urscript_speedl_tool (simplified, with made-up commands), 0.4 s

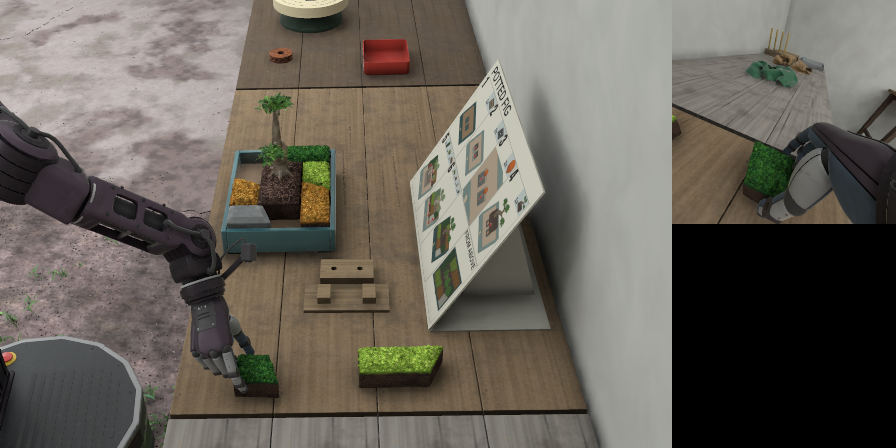R -152 919 895, 41 91 -2, -5 0 -100, 40, tips 13 3 104, 12 75 105, 5 36 63, -8 34 55, -18 33 50. Base. Camera 957, -1 59 80, 100 2 0

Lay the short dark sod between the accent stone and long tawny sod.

speedl(in_tool([0.000, 0.000, 0.000, 0.00, 0.00, 0.00]), a=5)
rq_move(174)
set_thumb([0.001, 0.026, 0.000])
set_index([0.003, -0.031, -0.001])
set_middle([0.000, 0.000, 0.000])
set_ring([0.000, 0.001, -0.003])
set_little([0.000, 0.000, -0.003])
set_base([0.000, 0.000, 0.000])
